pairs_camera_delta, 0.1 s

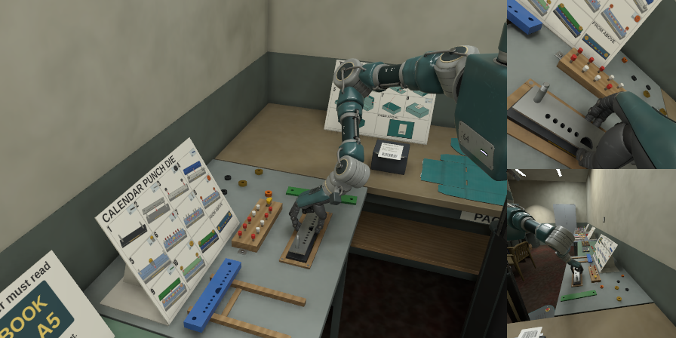R 155 166 1329, 1 87 49, -93 -17 32, 39, tips 15 19 124, 25 73 125, 6 73 125, -10 43 56, -22 42 51. Base. Camera 1632, 0 -87 -49

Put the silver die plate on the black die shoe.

position x=+0 y=+4 z=+2 grip=-15 thumb thumb_x=+2 thumb_y=+20 thumb_z=-4 index index_x=-1 index_y=-10 index_z=-2 middle middle_x=+0 middle_y=-9 middle_z=-3 ring ring_x=+0 ring_y=+0 ring_z=+0 little little_x=+1 little_y=-1 little_z=+1
